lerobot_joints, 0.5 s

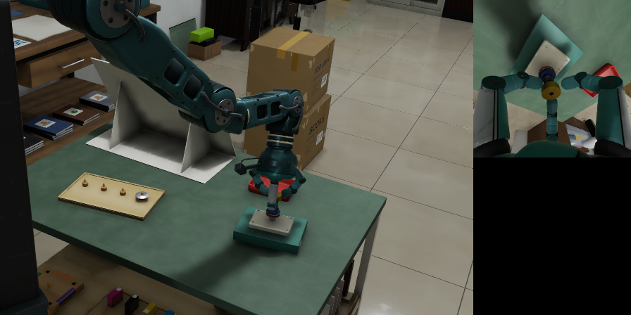R joints -11 41 42 -15 -106 -33, 563 81 103, 16 14 -98, 71 67 21, 34, tips 0 -26 136, 22 13 136, -22 13 136. Torso joints 831. Base. Camera -297 -812 871, 56 68 -47, 80 -60 7
{"j1.pos": -10.9, "j2.pos": 40.8, "j3.pos": 42.2, "j4.pos": -15.2, "j5.pos": -106.3, "j6.pos": -33.1, "grip.pos": 23, "thumb_x.pos": 0.0, "thumb_y.pos": -25.6, "thumb_z.pos": 136.2, "index_x.pos": 21.8, "index_y.pos": 12.6, "index_z.pos": 136.2, "middle_x.pos": -21.8, "middle_y.pos": 12.6, "middle_z.pos": 135.7, "t1.pos": 831.2, "forward.pos": 0.0, "left.pos": 0.0, "turn_left.pos": 0.0}

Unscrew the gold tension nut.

{"j1.pos": -7.8, "j2.pos": 41.4, "j3.pos": 41.1, "j4.pos": 15.1, "j5.pos": -106.0, "j6.pos": 34.2, "grip.pos": 24, "thumb_x.pos": 0.0, "thumb_y.pos": -25.1, "thumb_z.pos": 135.6, "index_x.pos": 21.2, "index_y.pos": 12.7, "index_z.pos": 135.7, "middle_x.pos": -22.5, "middle_y.pos": 12.6, "middle_z.pos": 136.3, "t1.pos": 831.1, "forward.pos": 0.1, "left.pos": 0.0, "turn_left.pos": 0.0}
